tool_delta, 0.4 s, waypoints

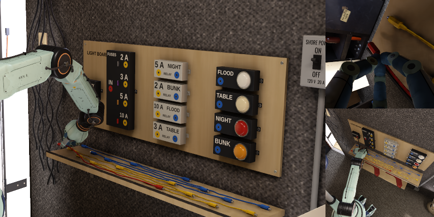R -385 534 2132, -54 62 57, 36 78 -51, 0, tips 0 -5 148, 8 4 148, -7 4 149. Base. Camera 583, 0 18 98, 100 -2 0

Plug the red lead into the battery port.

R500500500500500500500t500509495i488494494m511493493
